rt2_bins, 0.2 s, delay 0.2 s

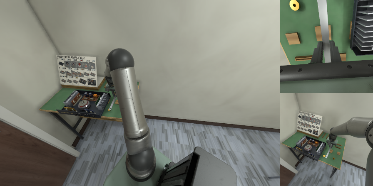R 503 -247 92, 0 1 -100, 87 50 0, 15. Camera -18 85 689, 43 -57 -70, -80 -60 0

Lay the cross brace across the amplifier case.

0 142 140 135 128 128 156 255
